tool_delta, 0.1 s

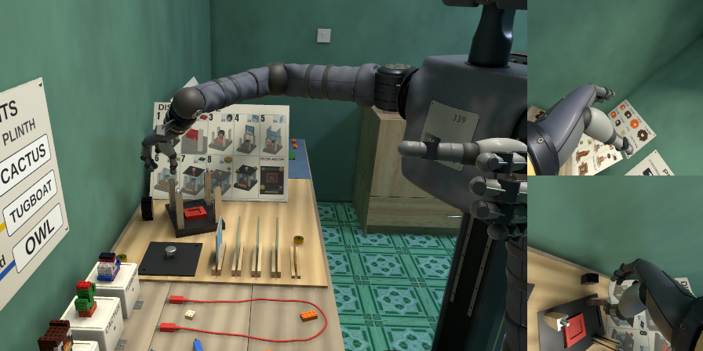R -254 440 1044, 7 97 21, -93 -1 38, 45, tips 15 17 125, 23 77 125, 6 77 125, -10 40 66, -22 39 59. L 155 127 336, -98 -14 -12, -15 21 97, 96, tips 15 12 123, 21 -106 124, 4 -106 125, -13 -107 122, -28 -104 102. Base. Camera 608, 1 40 92, 100 -3 0

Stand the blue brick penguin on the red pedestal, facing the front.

R503515500495495482499t500500500i500500500m500500500r500500500l501500500 L500500500 B500500500
